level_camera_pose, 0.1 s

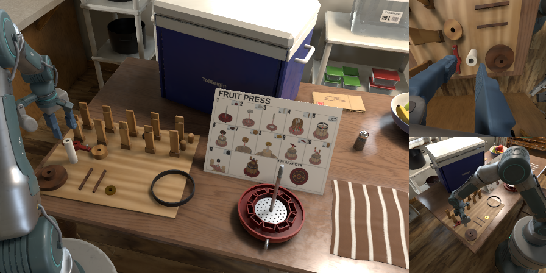R -468 788 871, 0 100 0, -56 0 -83, 42. Base. Camera 1706, 2 67 74, 100 -2 0
R383697468500600500444500417042 B500500500

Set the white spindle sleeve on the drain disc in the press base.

R384697468
